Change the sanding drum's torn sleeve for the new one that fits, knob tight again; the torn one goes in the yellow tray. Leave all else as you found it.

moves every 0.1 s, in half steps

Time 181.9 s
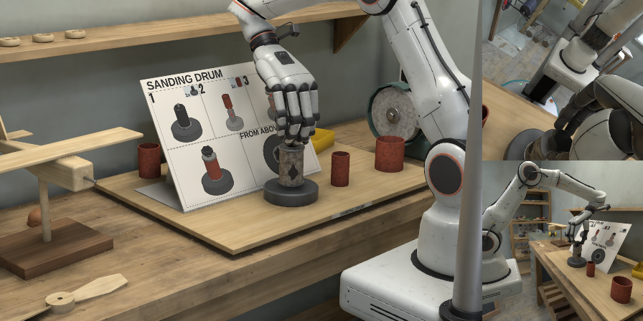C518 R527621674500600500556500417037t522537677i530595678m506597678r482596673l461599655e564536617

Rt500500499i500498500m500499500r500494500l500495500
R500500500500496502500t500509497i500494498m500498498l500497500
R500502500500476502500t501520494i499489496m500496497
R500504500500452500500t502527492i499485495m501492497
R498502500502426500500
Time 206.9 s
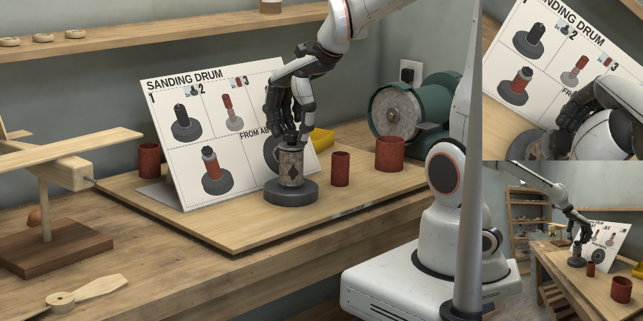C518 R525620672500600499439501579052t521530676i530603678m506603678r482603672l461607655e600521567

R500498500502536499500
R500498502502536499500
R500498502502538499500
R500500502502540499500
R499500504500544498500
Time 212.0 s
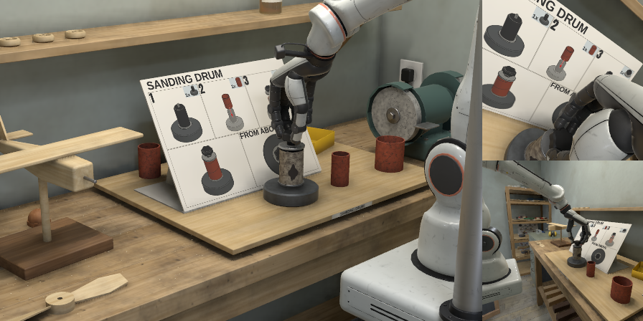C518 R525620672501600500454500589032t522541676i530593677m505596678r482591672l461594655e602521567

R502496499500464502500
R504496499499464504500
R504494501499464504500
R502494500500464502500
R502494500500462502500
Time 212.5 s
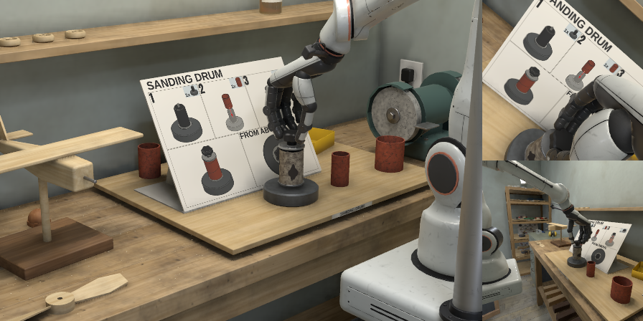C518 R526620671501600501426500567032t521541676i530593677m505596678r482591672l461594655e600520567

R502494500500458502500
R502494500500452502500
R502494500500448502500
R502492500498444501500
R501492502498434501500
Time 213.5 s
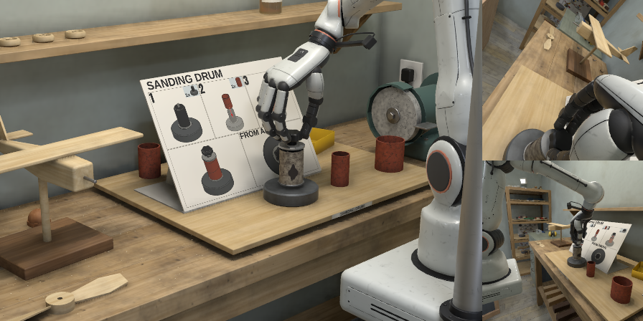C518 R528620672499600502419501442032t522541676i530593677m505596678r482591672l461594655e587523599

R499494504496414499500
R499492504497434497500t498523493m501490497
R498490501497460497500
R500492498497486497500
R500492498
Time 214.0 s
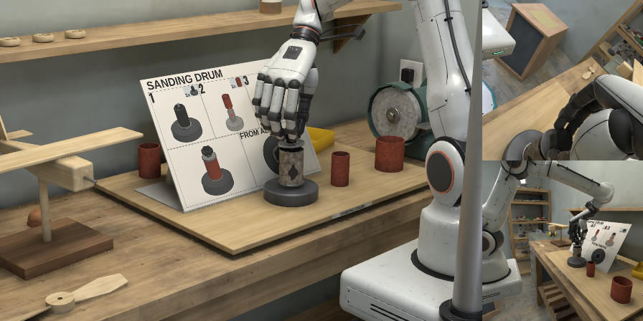C518 R528619673499600500450500413032t520541676i530593677m505596679r482591672l461594655e580529612

hold
hold
R499476498500508500500
R498456493500518500500t502522493m501489495
R488456481500538500500
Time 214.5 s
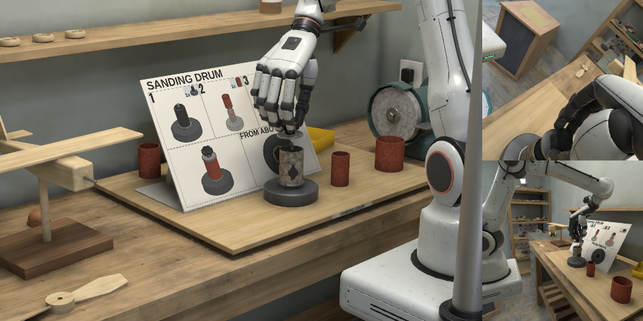C518 R527614672500600500444500417032t519541676i530593677m505597679r482591672l461594655e581528610

R477472467500558500500t502519495i499491498m501489496
R470482457500572500500t502522494i499490498
R465488452502578500500
R465494450501576502500i499489497
R467496450501576502500m501488496
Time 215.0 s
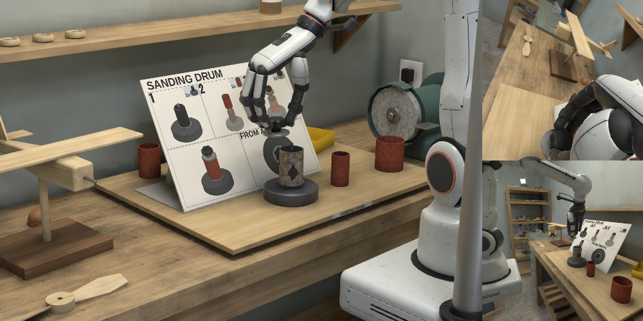C518 R517610660502600499403501475032t520541676i530593678m505597678r482591672l461594655e590521587

R470498455501570502500
R471500460503564503500
R474502464503556503500
R477504467503548503500
R481504470502544500500
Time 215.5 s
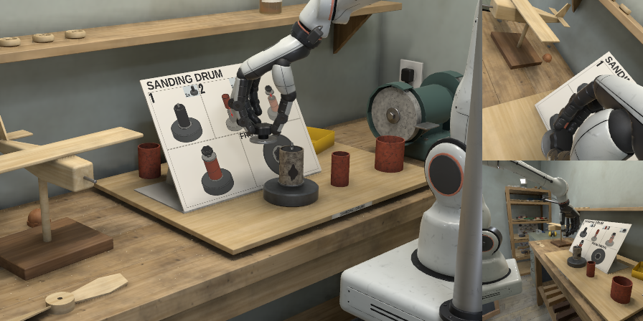C518 R510611651501600499405501531032t520541676i530593678m505597678r482591672l461594655e601521567

R482504473502542500500
R483506477502538500500t503521494
R485506478502534500500
R486506480502532500500
R488508482502530500500
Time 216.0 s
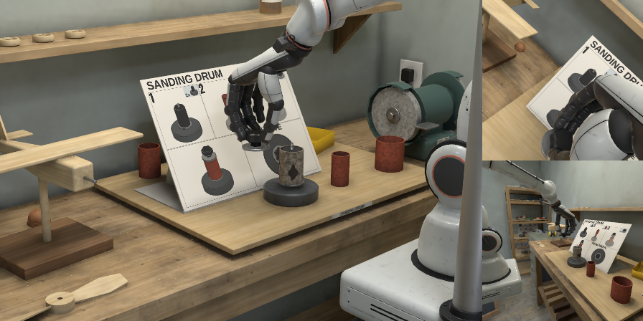C518 R505613645500600500421500561032t521541676i530593678m505596678r482591672l461594655e609522563

R487512484502532500500
R487514484500532498500
R488518482500534498500
R487522484500536500500
R489530485500540500500
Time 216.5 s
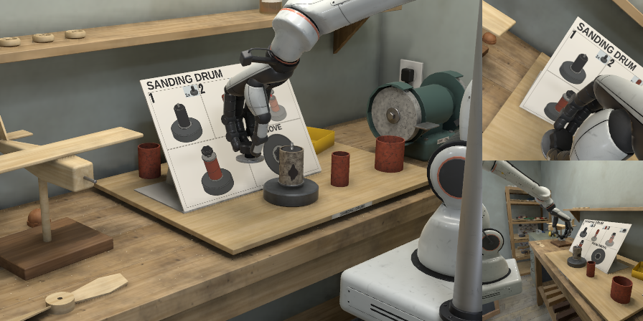C518 R501618640500600500446500584032t521541676i530593678m505596678r482591672l461594655e610522567

R489536485500544498500
R487548484500550498500
R487558484500556498500
R489570485500558498500
R491582487500554498500
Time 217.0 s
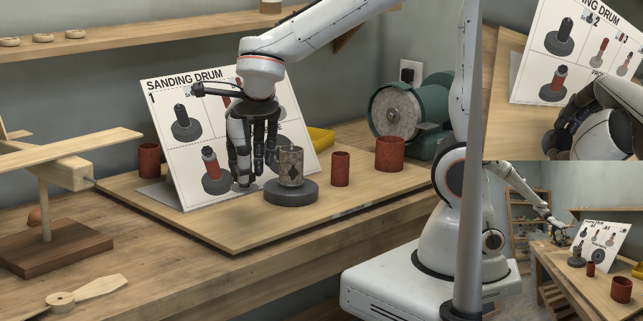C518 R498631636500600500488500599032t521541676i530593678m505596678r482591672l461594655e594520576

R494582490500542500500
R501574496500526500500
R504554501500512500500
R504536501500504500500
R502516499
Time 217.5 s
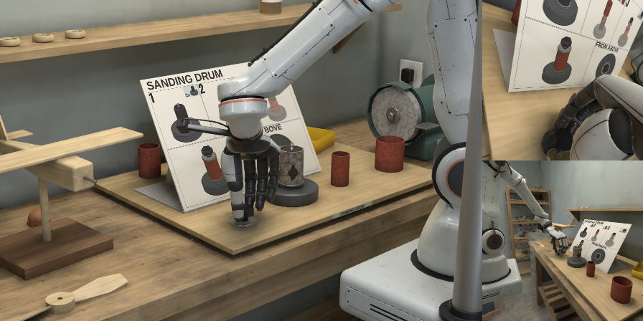C518 R497650635500600500511500599032t521541676i530593677m505596678r482591672l461594655e577522581

R502504499
hold
hold
Rt502515496i499493498m501492497
R502498500t501504499i500498499m500498499
Rt500499500i500501500m500501500r500501500l500501500
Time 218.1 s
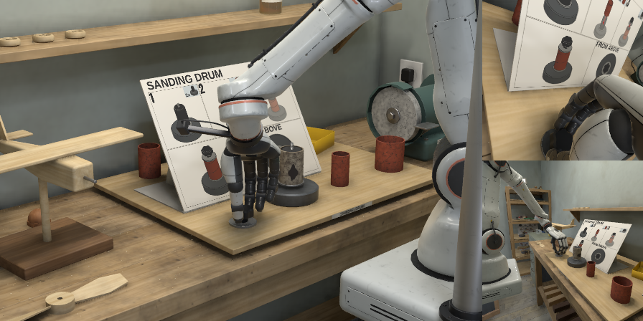C518 R497650635500600500511500599034t522540676i530594677m505597678r482591672l461594655e577522581

Rt499499500i500501500m500501500r500502500l500502500
Rt499499500i500502500m500502500r500503500l500503500
Rt500498500i500503500m500502500r500503500l500503500
Rt500493500i500507500m500506500r500508500l500508500
R502494500t500487500i500512501m500511500r500513500l500515500
R502476500t500483500i499516501m501514500r500514500l501515500
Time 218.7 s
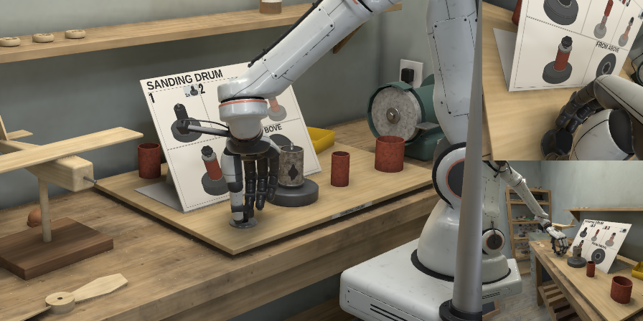C518 R497649635500600500511500599050t521531676i531602678m505604678r482601672l461604655e577522581

R502452500500502500500t500483500i499517500m501516500r500516500l500517500
R502424499501506502500t500483501i500517500m501516500r500517500l500518500
R504406499504512507500t500486500i500513500m500513500r500517500l500514499
R510400502506518510500m500507500
R518402511509524513500l500502499
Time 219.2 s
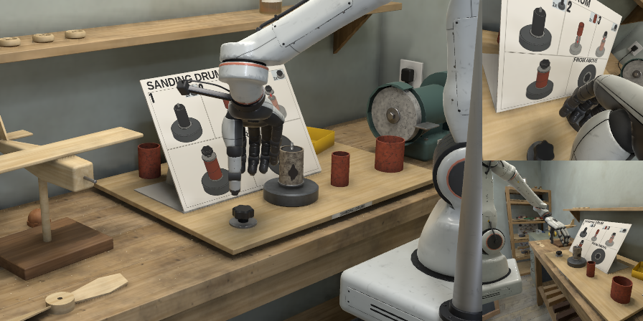C518 R497629636495600504520497598097t521507677i530626678m506627678r482626673l462626655e589520577

R538416528514534518500
R559438544517544523500
R574460556518550525500
R581478562518550525500
R583484564520552526500
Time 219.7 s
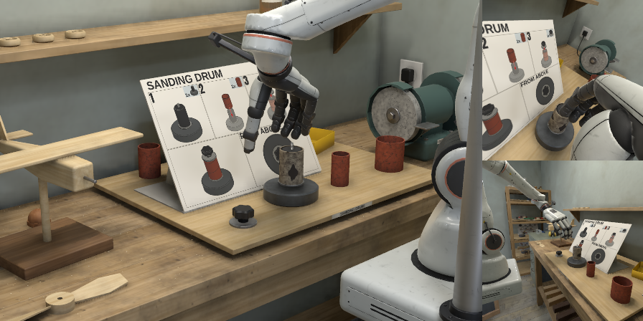C518 R512613648478595524557493582099t521506676i530626678m506627678r482627673l462626655e603520573

R583486564520552526500
R577492561521552524500
R567502552519550521500
R543520534516540517500
R521532516512526511500
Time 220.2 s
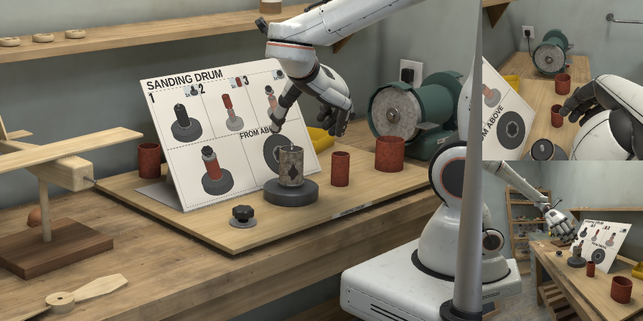C518 R530612664473583550588499548099t521506676i530626678m506627678r482627673l462626655e605521571

R507524506507514504500
hold
hold
R502502500500500500500t500502500i500501500m500499500r500499500l499502499
R495516511t500508500i500495500m500494500r500494500l499497500
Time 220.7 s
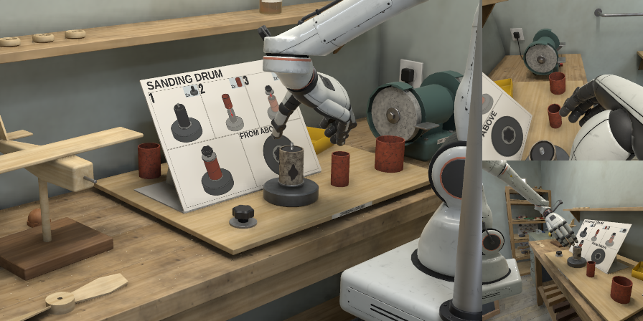C518 R531615665475580554590500543099t521506676i530627678m506627678r482627673l462625655e602520573

R488532522t500513501i500489500m500488500r500488500l499492500
R485544527t500513500i500489500m500488500r500488500
R487548528t500511500i500489500m500488500r500488500l499497498
R489544526t500509500i500488500m500488500r500488500l499494499
R491534520t500509500i500488500m500488500r500488500l500490500
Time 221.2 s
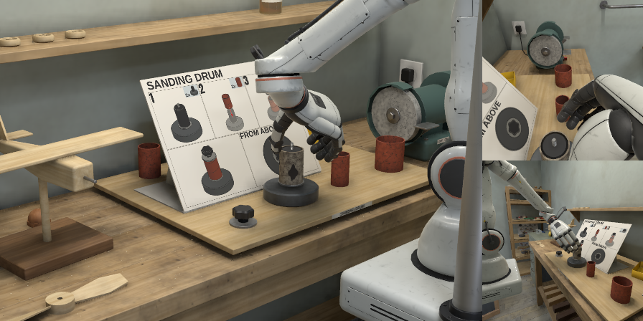C518 R527627671475581554590500543064t521524677i530610678m506609678r482609673l461615655e590520579

R495520511t500509500i500487500m500487500r500488500l500489500
R499510506t500510500i500488500m500494500r500490500l500489500
R501504502t500497500i500494500m500494500r500495500l500491500
Rt501504499i500498499m500497499r500495500
Rt501515497i500494498m500495498l500495500
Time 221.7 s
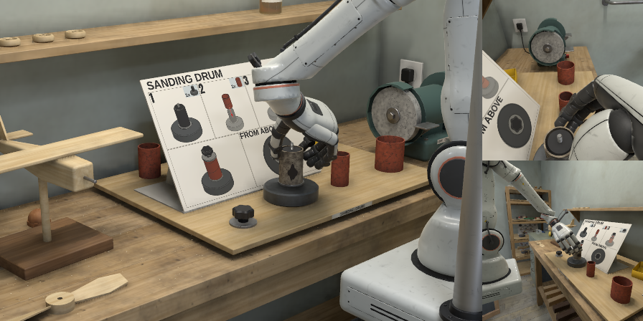C518 R526630673475580554590500543048t521527677i530597678m506597678r482595673l461599655e587520580

Rt502527494i500490497m500495498
R500498500t502529493i499488497m500493498
R502482500t502529493i499486497m500491498r500499500l500499500
R502460500r500498500l500498500
R504440501m501490497
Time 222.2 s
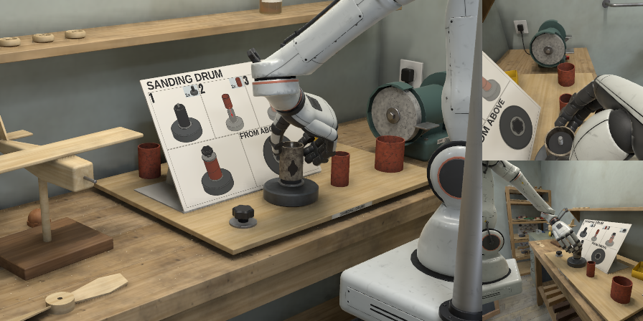C518 R526626673475581554590500543044t521532676i530596678m505598678r482592673l461595655e589520579

R502428500
R501422502
R501422504t502526494m500490497
R502426515500502502500
R507434531
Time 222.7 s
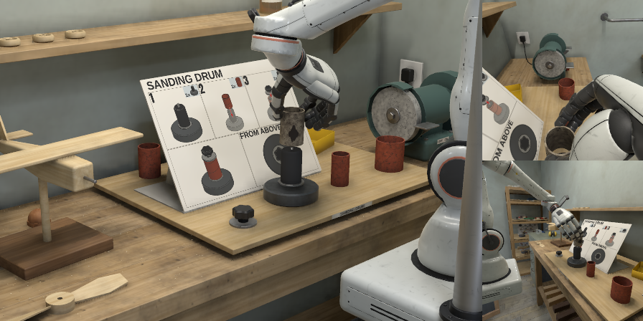C518 R526606674475581553591500542044t521532676i530597678m505598678r482591673l461594655e598520575

R514456559501506504500
R520474585503508505500
R525486597t502524494
R529488596502502500500
R536492594500500498500m501491497
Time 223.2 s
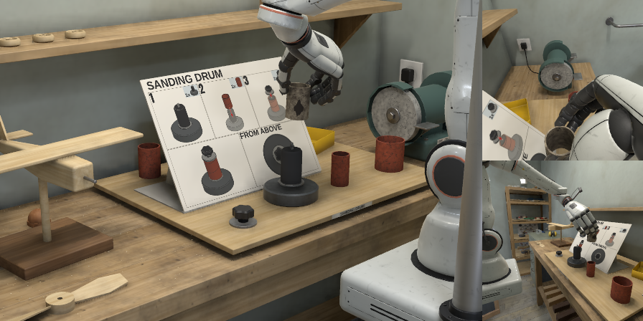C518 R532598696475581554592503539044t521532676i530597678m505598678r482591673l461594655e592520578

R540494593501498494500
R543498591500494492500t501524494
R545504590499490489500
R545510590499488489500
R543516589499490489500
